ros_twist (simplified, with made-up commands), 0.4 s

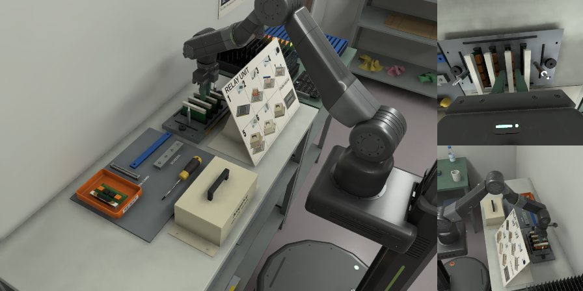R 680 -140 85, -1 0 -100, -1 -100 0, 21. Base. Camera 74 901 934, 34 -66 -68, -87 -50 5

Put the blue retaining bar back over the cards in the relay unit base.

twist: {linear: {x: 0.003, y: 0.021, z: 0.074}, angular: {x: 0.00, y: 0.00, z: 0.11}}
gripper: {position: 0.021}
cmd_vel: {linear: {x: 0.000, y: 0.000}, angular: {z: 0.000}}
